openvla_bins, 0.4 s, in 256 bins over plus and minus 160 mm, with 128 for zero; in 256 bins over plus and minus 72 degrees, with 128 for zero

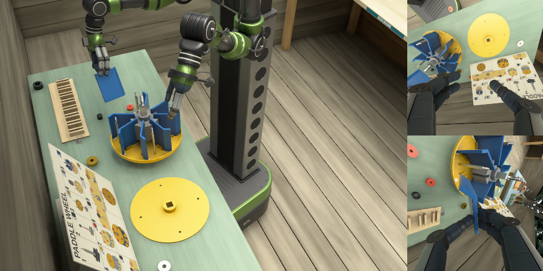R -367 -227 1612, 23 97 -4, 54 -16 -82, 1, tips 0 -9 144, 12 9 146, -12 9 146. L -90 -82 1258, -34 66 67, 0 71 -70, 52, tips 0 35 145, 12 -34 146, -12 -34 147. Base. Camera 1230, -1 -70 -71

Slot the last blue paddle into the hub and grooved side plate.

162 140 102 133 66 103 0 128 128 128 128 128 128 128 128 128 128 128 128 128 128 128 106 128 128 128 128 128 128 128 128 128 128 128 128
